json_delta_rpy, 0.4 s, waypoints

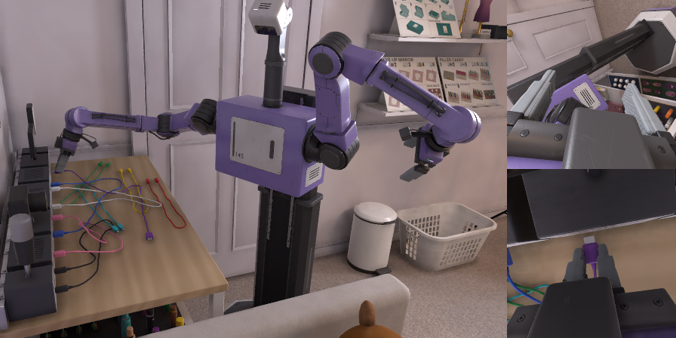R 344 -755 50, 34 -20 -92, -50 -87 0, 20. L 34 438 304, -47 -57 -67, 69 24 -69, 94. Base. Camera 1177 722 675, -77 -53 -36, -59 81 5

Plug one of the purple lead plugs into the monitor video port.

{"right": {"position": {"x": 12.9, "y": -6.5, "z": -0.5}, "rotation": {"roll": -0.4, "pitch": -0.6, "yaw": 0.0}, "grip": 0.00}, "left": {"position": {"x": 0.1, "y": 0.0, "z": 0.0}}, "base": {"forward": 0.1, "left": 0.0, "turn_left": 0.0}}
